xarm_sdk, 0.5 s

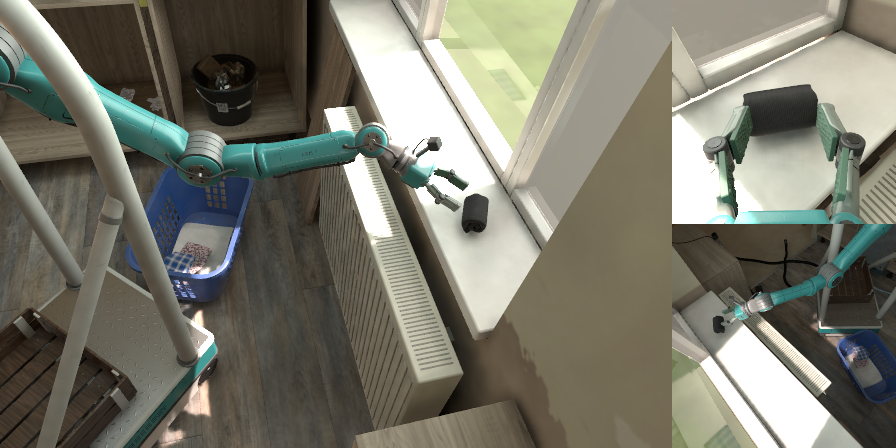R 746 -838 974, 14 -93 -33, -99 -14 0, 60. Camera -91 -977 1813, 56 30 -77, 53 -85 5
arm.set_servo_cartesian([746.0, -837.8, 974.2, -179.9, -70.5, -81.8])
arm.set_gripper_position(527)

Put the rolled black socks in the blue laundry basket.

arm.set_servo_cartesian([746.1, -827.4, 953.0, -180.3, -67.6, -76.8])
arm.set_gripper_position(848)
